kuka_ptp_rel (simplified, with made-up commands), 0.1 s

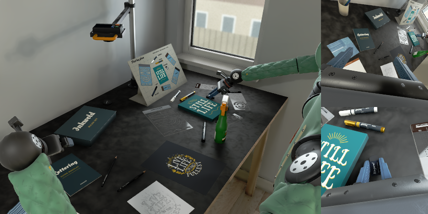R joints 101 94 -122 100 -73 27 -29, 682 -712 18, 66 25 -71, 35 -94 0, 25. L joints 42 56 -7 101 -82 87 -9, 773 465 346, 41 -67 -62, -68 -68 28, 110. Torso joints 688. Base. Camera 174 901 882, 41 -76 -50, -88 -48 1

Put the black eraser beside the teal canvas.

R: GRIP(37.2)
